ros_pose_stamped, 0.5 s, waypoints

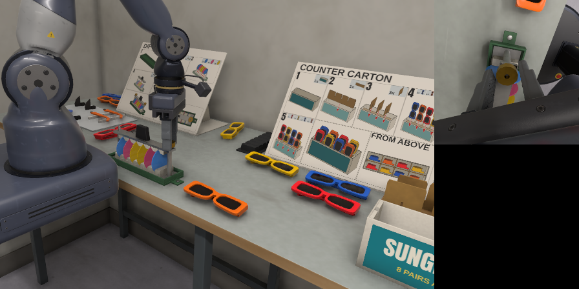R 285 -120 897, 0 0 -100, -87 -49 0, 34. Base. Camera -250 -661 1180, 75 56 -35, 62 -79 5
pose: {position: {x: 0.2854, y: -0.1201, z: 0.8973}, orientation: {x: 0.864, y: -0.504, z: 0.002, w: 0.002}}
gripper: {position: 0.0340}
base: {forward: 0.0000, left: 0.0000, turn_left: 0.000}

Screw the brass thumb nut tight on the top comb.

pose: {position: {x: 0.2854, y: -0.1203, z: 0.8970}, orientation: {x: 0.999, y: 0.035, z: 0.003, w: 0.001}}
